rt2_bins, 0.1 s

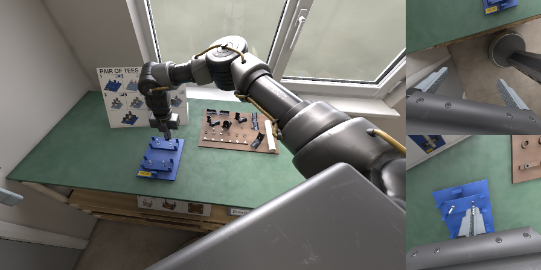R 591 -86 97, -1 0 -100, -52 -85 1, 4. L 420 291 333, 0 0 -100, -87 -50 0, 110. Base. Camera 119 -31 654, 57 -27 -77, -43 -90 0

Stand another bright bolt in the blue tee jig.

0 128 128 125 128 128 128 255 128 128 128 128 128 128 0 128 128 128
